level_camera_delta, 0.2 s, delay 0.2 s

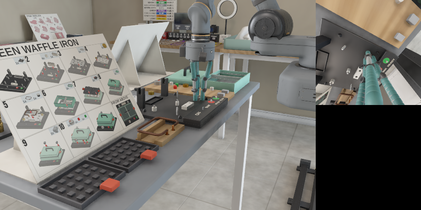R 148 323 1105, 0 100 0, 75 0 66, 15. Base. Camera 355, 0 31 95, 100 0 0

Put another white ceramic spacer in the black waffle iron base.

R500500500500500500510 B500500500
